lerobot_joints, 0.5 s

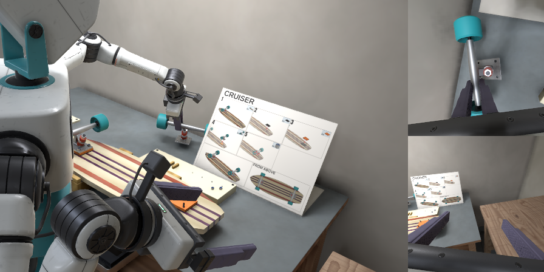R joints -7 46 64 141 -83 90 11, 366 -339 333, 81 41 -43, 36 -91 -19, 128. L joints 101 63 -118 84 -114 69 1, 542 554 76, 23 44 -87, -41 -77 -49, 17. Torso joints 390. Base. Camera 151 -827 748, 30 84 -44, 95 -30 8
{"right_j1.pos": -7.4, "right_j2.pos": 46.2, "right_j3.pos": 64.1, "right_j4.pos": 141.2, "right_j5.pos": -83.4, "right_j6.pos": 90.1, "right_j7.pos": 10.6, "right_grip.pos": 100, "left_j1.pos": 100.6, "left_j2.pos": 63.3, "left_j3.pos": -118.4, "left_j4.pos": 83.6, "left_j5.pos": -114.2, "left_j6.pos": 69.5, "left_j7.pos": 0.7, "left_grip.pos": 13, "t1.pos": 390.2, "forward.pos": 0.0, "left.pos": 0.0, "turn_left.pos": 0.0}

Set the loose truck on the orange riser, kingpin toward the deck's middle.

{"right_j1.pos": -7.4, "right_j2.pos": 46.0, "right_j3.pos": 64.2, "right_j4.pos": 141.2, "right_j5.pos": -83.4, "right_j6.pos": 90.2, "right_j7.pos": 10.4, "right_grip.pos": 100, "left_j1.pos": 109.1, "left_j2.pos": 83.4, "left_j3.pos": -116.3, "left_j4.pos": 108.2, "left_j5.pos": -119.5, "left_j6.pos": 72.7, "left_j7.pos": -14.7, "left_grip.pos": 0, "t1.pos": 390.5, "forward.pos": -0.1, "left.pos": 0.0, "turn_left.pos": 0.0}
